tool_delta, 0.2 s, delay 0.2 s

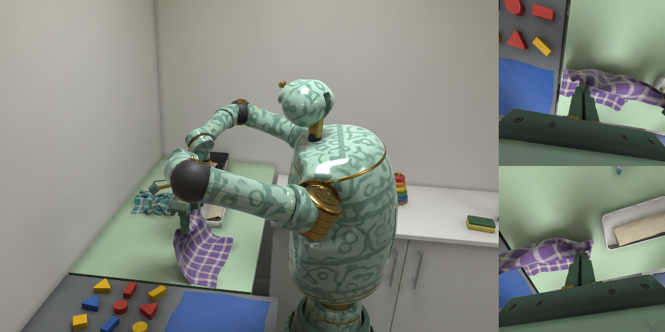R -139 708 1307, 1 100 1, 15 -1 99, 2. L -167 705 1127, 1 100 0, 15 0 99, 2. Base. Camera 857, 1 40 91, 100 -3 0

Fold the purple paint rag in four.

R559499540501500500498 L560501539500501500498 B500500500
